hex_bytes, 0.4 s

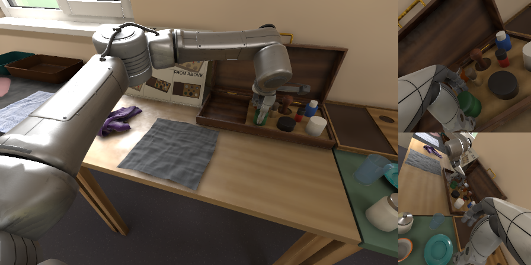R 558 207 250, 0 100 0, -57 0 82, 67, tips 12 9 134, 26 92 136, 7 93 135, -11 44 71. L 217 372 515, -1 100 1, -30 1 -96, 57, tips 13 -15 134, 26 -87 135, 7 -88 135, -11 -44 71. Base. Head 17 41. Camera 431, 0 66 75, 100 0 0

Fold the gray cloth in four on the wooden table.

80080080080080080059B8008008008008008008008008008008008007F88046EB800800800746800800800800800800800800800800800800800800800800800
